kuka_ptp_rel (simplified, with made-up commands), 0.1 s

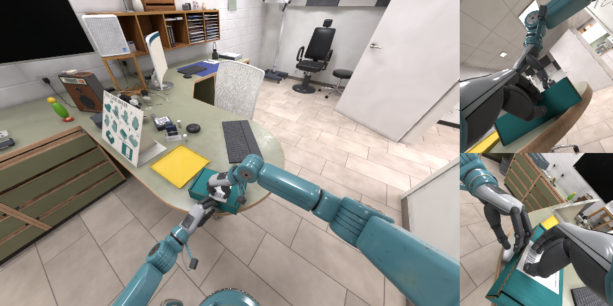R joints 54 14 -67 84 55 -56 -11, 472 47 828, 1 2 -100, 36 93 3, 35, tips 16 22 124, 21 71 125, 4 72 125. L joints -9 11 -18 95 138 -19 -125, 430 70 798, 62 -51 -60, -58 22 -79, 15, tips 15 -32 124, 21 -61 125, 5 -62 125. Torso joints 317. Base. Camera 147 1 1376, 72 1 -70, 1 -100 0

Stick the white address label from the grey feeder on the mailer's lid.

R: GRIP(34.1)
R: SET_thumb({thumb_x -0.3, thumb_y 1.0, thumb_z -0.1})
R: SET_middle({middle_x 1.0, middle_y -0.2, middle_z -0.1})
L: GRIP(15.8)
